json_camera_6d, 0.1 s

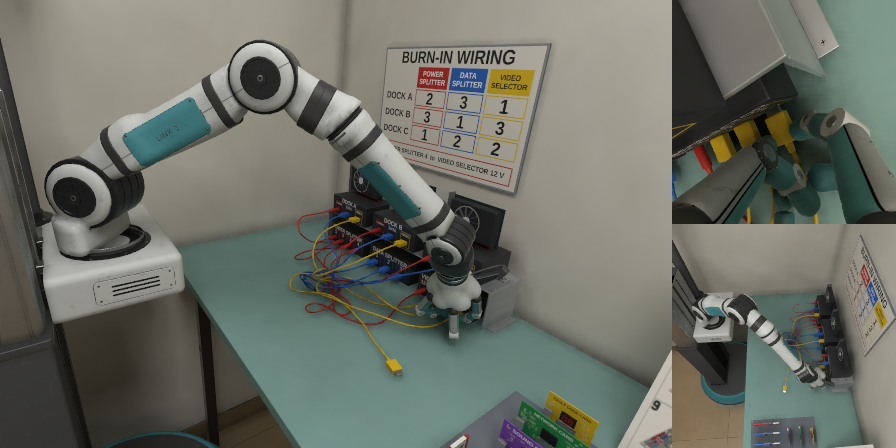R 262 199 850, 24 68 69, -72 61 -34, 39, tips 0 28 99, 14 1 143, 16 22 108, -16 22 108, -17 0 145. Base. Camera 1305, 6 -93 -36
{"arm": {"position": [0.262, 0.199, 0.850], "rotation": [0.651, 0.415, -0.635, -0.718, 0.607, -0.339], "gripper": 0.039, "thumb": [0.000, 0.028, 0.099], "index": [0.014, 0.001, 0.143], "middle": [0.016, 0.022, 0.108], "ring": [-0.016, 0.022, 0.108], "little": [-0.017, 0.000, 0.145]}, "base": [0.000, 0.000, 0.000]}

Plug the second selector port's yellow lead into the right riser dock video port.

{"arm": {"position": [0.265, 0.198, 0.853], "rotation": [0.652, 0.410, -0.637, -0.715, 0.612, -0.338], "gripper": 0.038, "thumb": [0.000, 0.028, 0.100], "index": [-0.002, 0.000, 0.134], "middle": [0.016, 0.022, 0.108], "ring": [-0.016, 0.022, 0.108], "little": [0.002, 0.000, 0.134]}, "base": [0.000, 0.000, 0.000]}
